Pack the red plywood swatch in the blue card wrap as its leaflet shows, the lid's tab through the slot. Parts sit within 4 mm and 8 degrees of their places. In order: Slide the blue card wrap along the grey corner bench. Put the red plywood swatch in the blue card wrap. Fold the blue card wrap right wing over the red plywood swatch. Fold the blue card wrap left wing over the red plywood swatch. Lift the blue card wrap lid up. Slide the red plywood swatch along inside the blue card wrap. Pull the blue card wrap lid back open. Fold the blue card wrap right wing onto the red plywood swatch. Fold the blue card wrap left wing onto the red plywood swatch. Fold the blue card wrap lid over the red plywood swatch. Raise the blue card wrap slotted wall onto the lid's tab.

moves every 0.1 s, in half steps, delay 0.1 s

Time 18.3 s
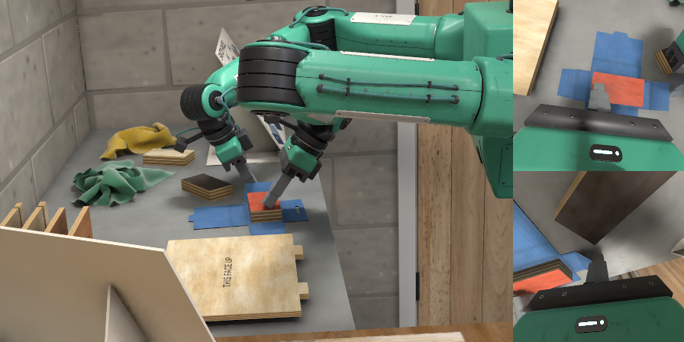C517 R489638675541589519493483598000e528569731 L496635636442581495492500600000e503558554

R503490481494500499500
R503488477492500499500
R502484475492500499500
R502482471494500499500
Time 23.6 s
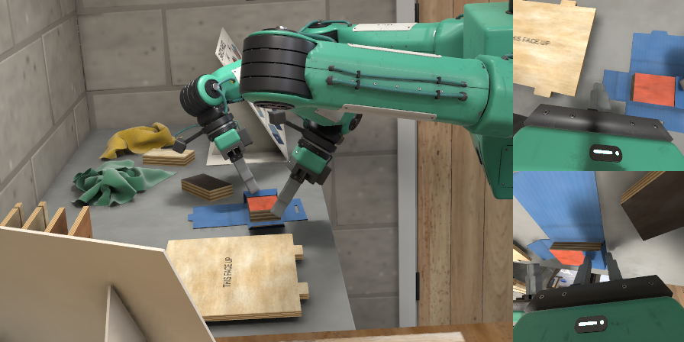C517 R490635658543588479493527596028e531577736 L500633614444581481492518598000e505553542

L503536483e497518494
L501540494
L502532500
L500522502
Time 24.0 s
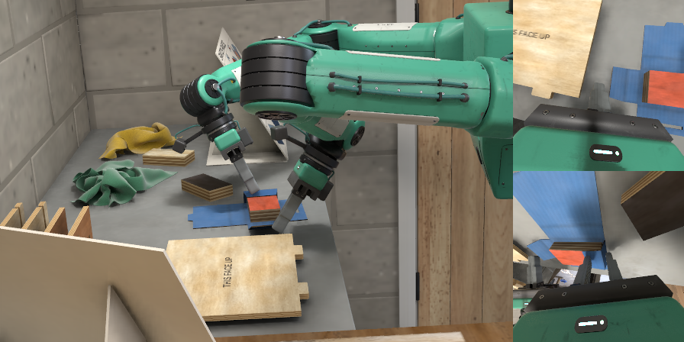C517 R490635658543588479493527596028e531577736 L500640612444581481492518598000e505557542

L502514502
L500508500
hold
hold
L500502510
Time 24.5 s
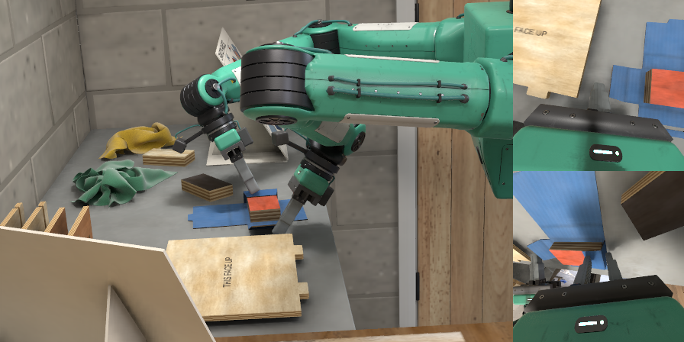C517 R490635658543588479493527596028e531577736 L500641612444580481492518598000e504558542

L497496521
R504508499 L496490525
L499482518
L498482516
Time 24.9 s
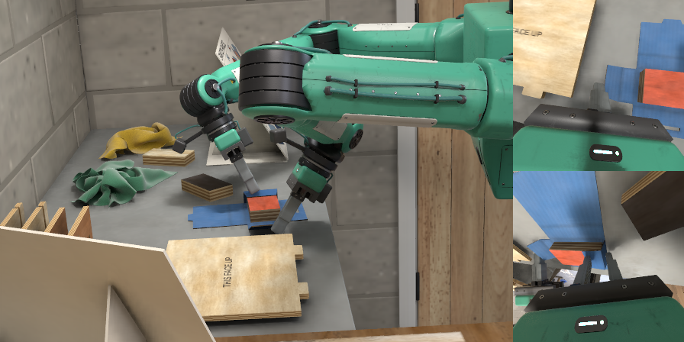C517 R490635658543588479493527596029e531577736 L499640615444581480492518598000e504558545

L498486516
L498490516504500501500
L499494518506500501500e499498506
L499492520508500501500e502494510
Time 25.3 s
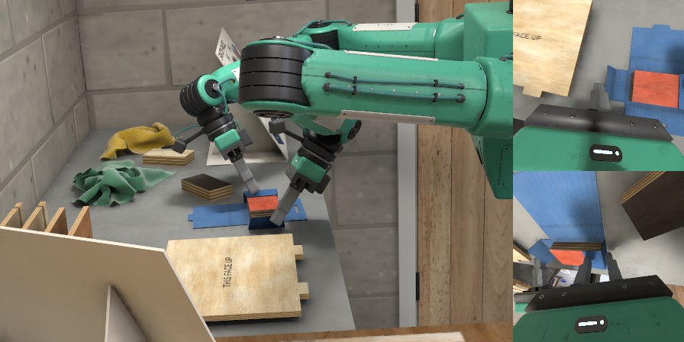C517 R490635658543588479493527596028e531577735 L499637618444581482492516598000e504557547

L500486524508500501500e502494512
L498482527506500501500
L498480529506500501500
L498484529508500501500
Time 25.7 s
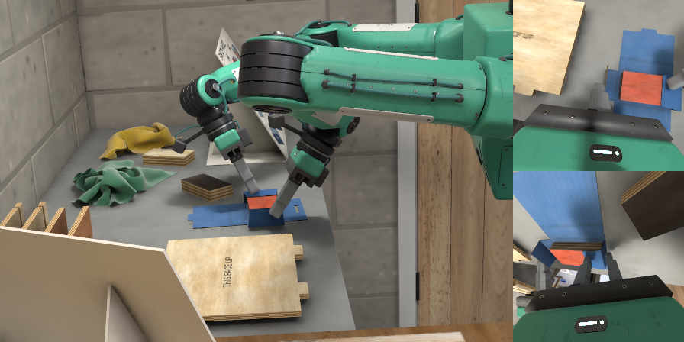C517 R490635658543588479493527596028e531577735 L498634624444581486491511599000e504555549

L498488527508500501500
L498494527508500501500
L498498525510500502514
L500504516516500502500
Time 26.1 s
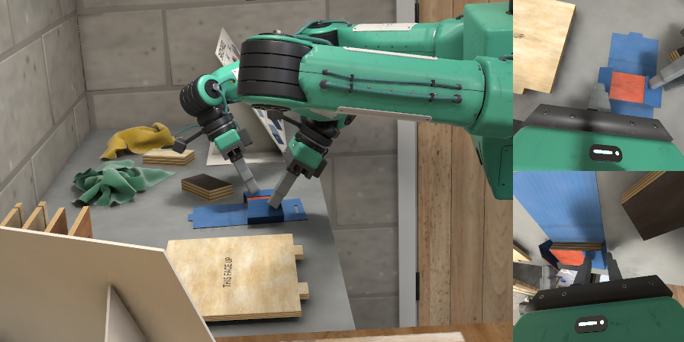C517 R490635658543588479493527596028e531577735 L498632629443582490491506599000e504556551

L501508508523500503527
L501508508529500502500
L500506514533502503500e502526459
L501506518531502503500e501526465
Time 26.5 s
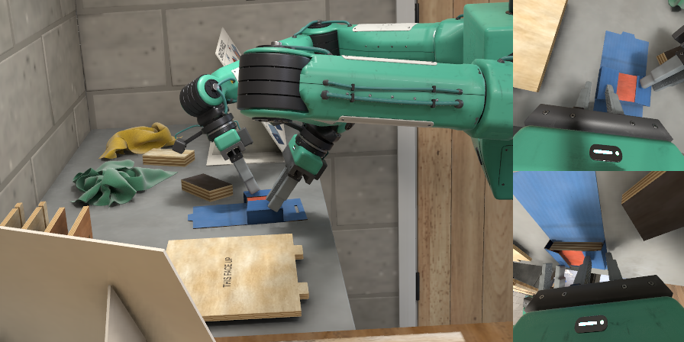C517 R490635658543588479493527596028e531577736 L498634632442581504491488599028e504561544

L501508518523500503500e499524478
L500512512512500500500
L501516504
hold
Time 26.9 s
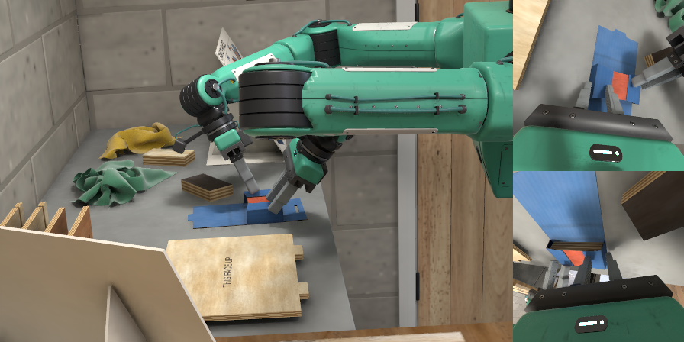C517 R490635658543588479493527596028e531577735 L498635635441579516492474596028e504565542

hold
R504502501
R504496501
R505494503
R503496506
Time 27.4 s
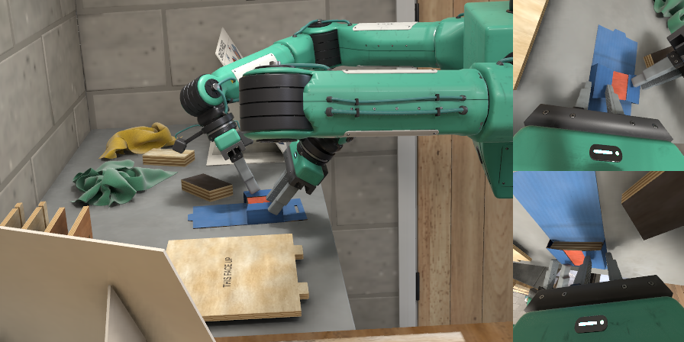C517 R490635658543588479493526596028e531577736 L498635635440579517492473596028e504565541

R501506506
R501514504 L500508500496500499500
R500514502 L500496500483500497500
L501484504469502497500
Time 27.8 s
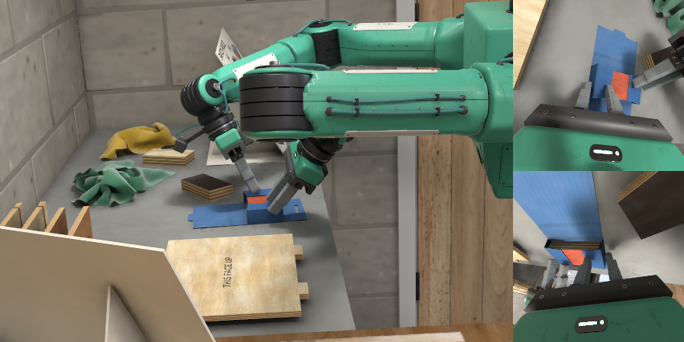C517 R490635659544588479493526596029e532577736 L498635635440579516492475596028e503564543

L499486522467502499500
L500496536476500502500e498478581
Re497496496 L498502537486500504500
L497500531495500505517
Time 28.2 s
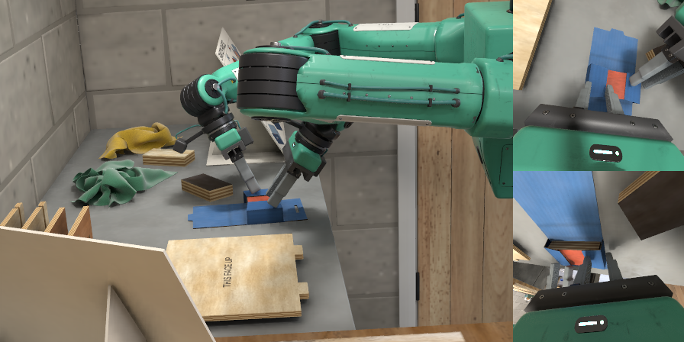C517 R490635659544587479493527596029e531577736 L497634640441581500492494600028e503559558

L498498527501500504500
L500498524501500504533
L499498522501500506500
L499498520501500506517
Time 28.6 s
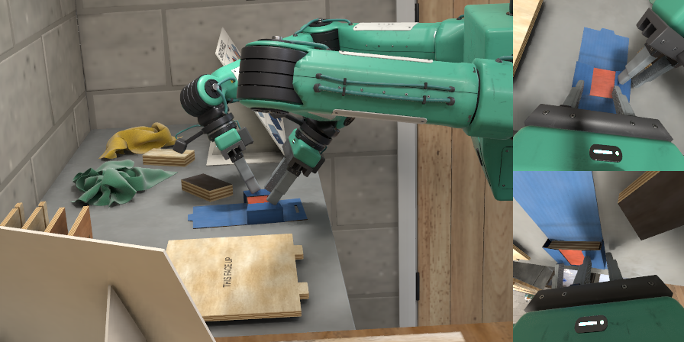C517 R490635659544587479493527596029e531577736 L497634645439579499493495600062e503559562

L498498514
L499500506500500500500
L500500498496500501500
L501502492494500499500
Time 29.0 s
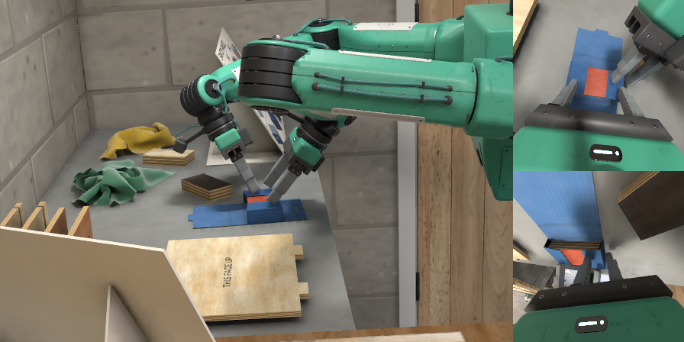C517 R490635659544587479493527596029e531577736 L497633648437578499492495600079e503560566

L501508492494500499500
L501514494494500499500
L501512496
L501512496498500498500
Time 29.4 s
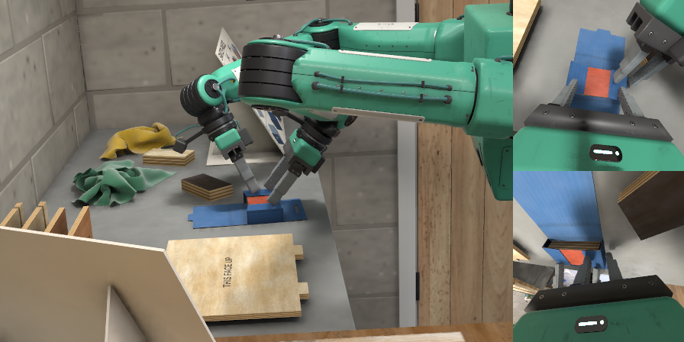C517 R490635659544587479493527596029e531577736 L497634647437577495493500600079e503560567

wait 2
R500500500
R496488499504504499500 L501510496
R487478496507516503500
R478472491509528507497 L501510496498500500500
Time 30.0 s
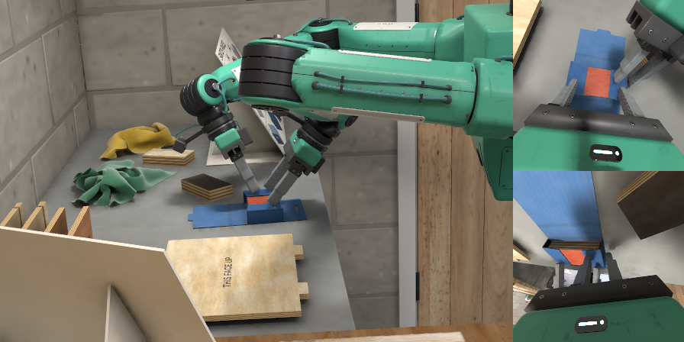C517 R489634659544587479495526596028e531575736 L497634647437577495493500600079e503560567

R472478486511536506500 L501510496496500515500e502496524
R467488483509538507500 L502508498496500525500
R465496481509538507500 L502508498497500519500
R465502483509536507495 L502510498497500507500
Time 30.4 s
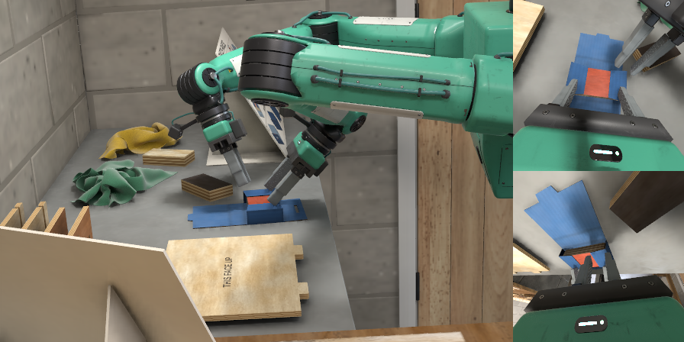C517 R484631657535590475516520597025e531572735 L497634647429570495492500600079e504558571

R463502481509536507500
R465502481509538507500 L501510496
R465500481509538507500
R465500483511536508495
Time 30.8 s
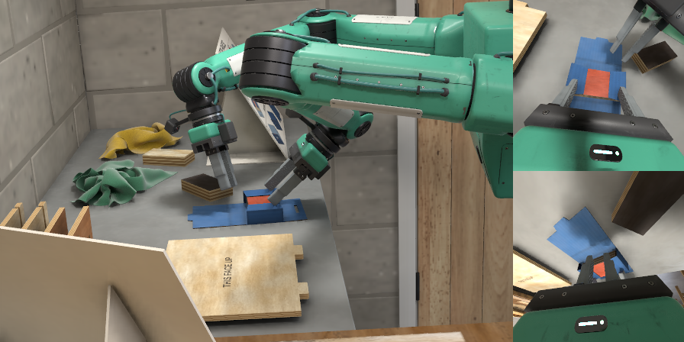C517 R476631653523594474543514589020e529570732 L497634647426567494492500600079e504558573

R465500483511536506500
R465500481509536507500
R465502483509538507500
R465500483509536509495
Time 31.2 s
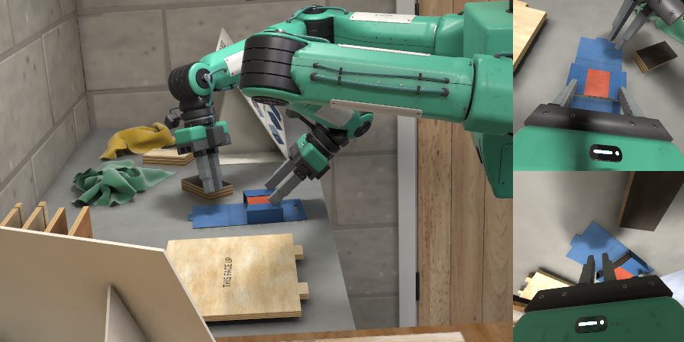C517 R468632649512596476565511575015e527567727 L497634647426567494492500600079e504558573

R465500483509536509500
R465500483509536507500e487480466
R465502481509538507500e484484460
R465504483509538507500
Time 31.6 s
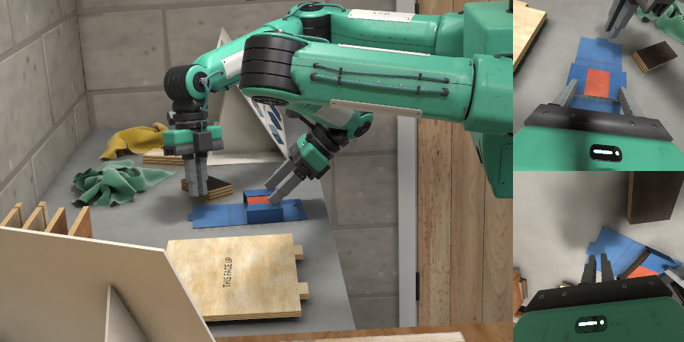C517 R460632646501598481582510556010e524563720 L497634647426567494492500600079e504558573

R469512485509536507500
R476520488511536506496
R484528490511536506500
R491534495509536509491
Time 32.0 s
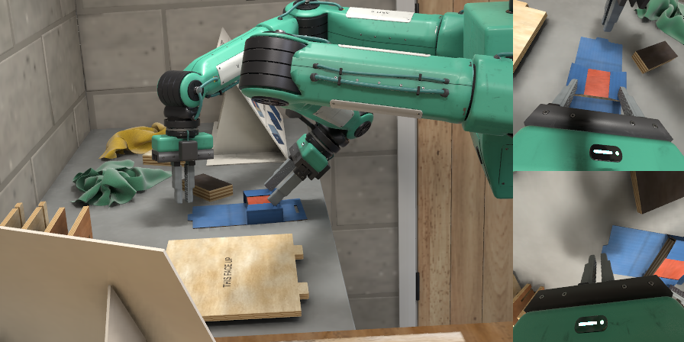C517 R454635643493599489594510533002e521563713 L497634647426567494492500600079e504558573

R497532496509536509500
R502524498509534507500
R502516500505522503500
R502512500502508502500
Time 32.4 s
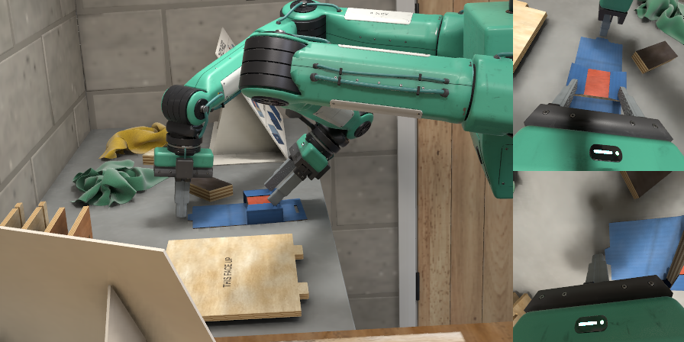C517 R453641642486599498599514509000e520563710 L497634647426567494492500600079e504558573

hold
R502506500
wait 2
R508504501500500500500
R514502502 L500512498
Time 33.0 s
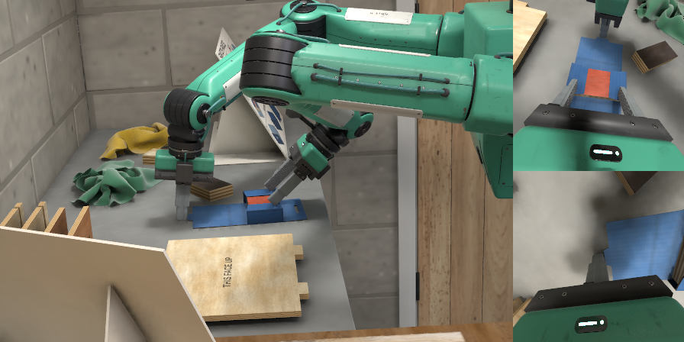C517 R453642643486599499599514508000e521562710 L497634647426567494492500600079e504558573

R516502502
R512500500500500498500 L502512498
R512494500
R512486500
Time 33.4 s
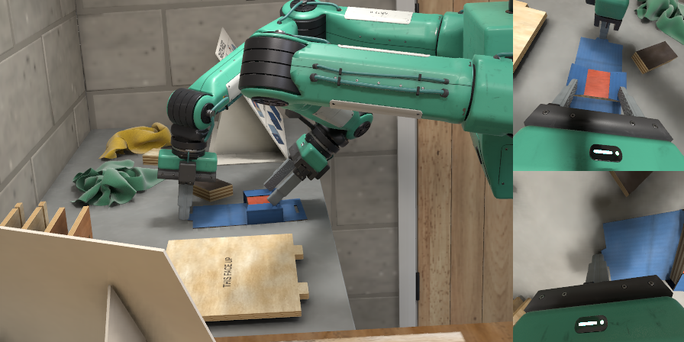C517 R454642643485599499599515507000e521562711 L497634647426567494492500600079e504558573

R510470500
R514458500e505476503
R523442503e509462509
R533432503
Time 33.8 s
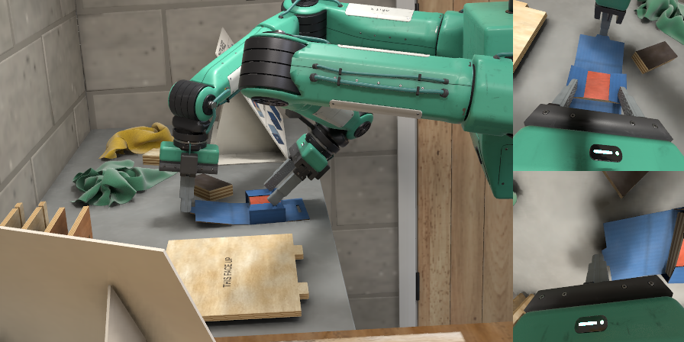C517 R456635643485599499599515507000e522556713 L497634647426567494492500600079e504558573

R549428505502500490500
R567434504503500477500
R582450506501500469500
R580464506501500467500
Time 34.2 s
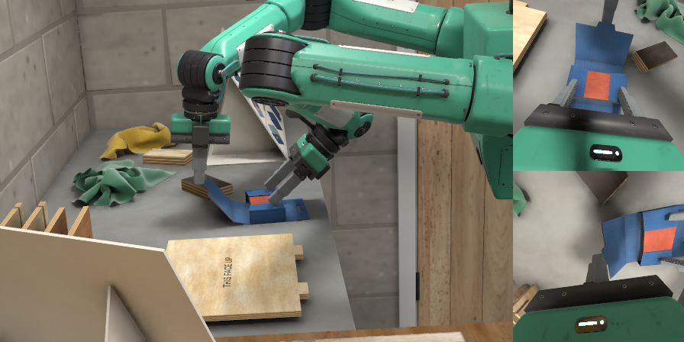C517 R468622644495600500600505507000e526549717 L497634647426567494492500600079e504559573

R535478503503500477500
R482488499501500492500
R438496493500500502500
R418502493
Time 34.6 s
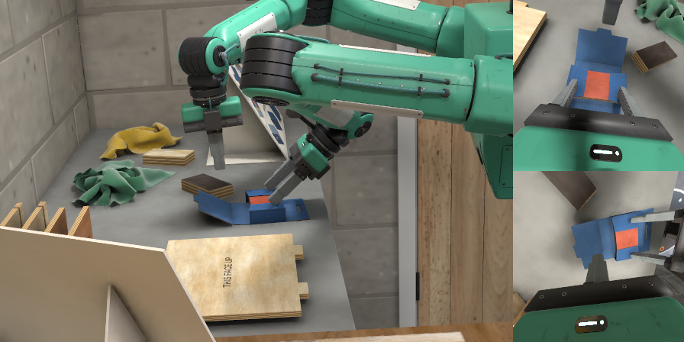C517 R471618644507600500600493507000e524550714 L497634647426567494492500600079e504559573

R416528493501500504500
R424556494499500506500
R451570497499500508500
R476570500e489536481
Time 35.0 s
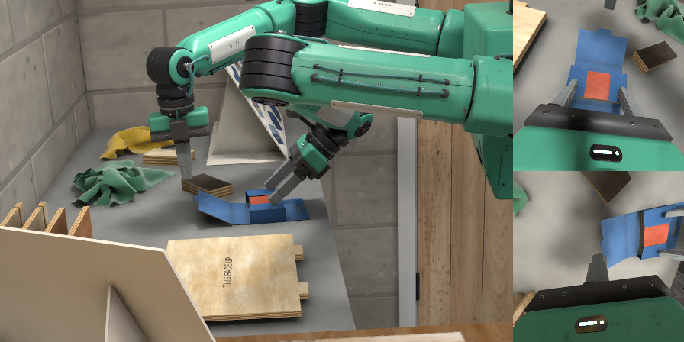C517 R455625643504600500600496507000e520558705 L497634647426567494492500600079e504559573

R494558499499500506500
R502542500499500506500
R504522501
hold
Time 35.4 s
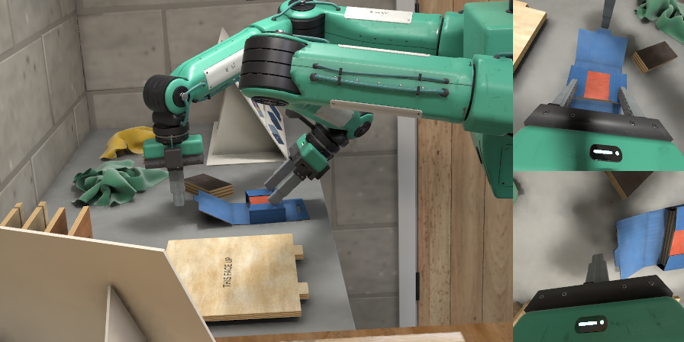C517 R453636643501600500600499507000e519562705 L497634647426567494492500600079e504558573

R502500500500500502500
hold
hold
R541502502502500484500
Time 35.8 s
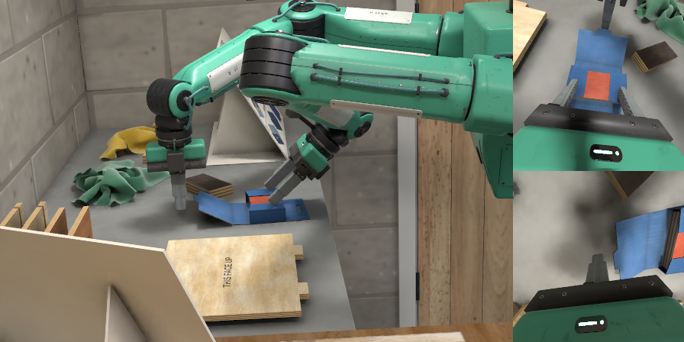C517 R454637643500600500600500507000e519562705 L497634647426567494492500600079e504558573

R578504504503498467500 L502510498
R586504505502498463500
R574504505502500463500
R559500503503500467500
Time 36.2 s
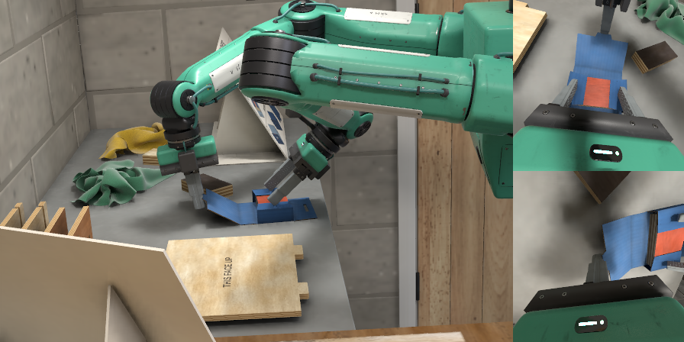C517 R466637644519598501598481508000e520563707 L497634647426567494492500600079e504558573

R547494501502500473500
R539484502501500480500
R533476503502500484513
R531482503502500484500
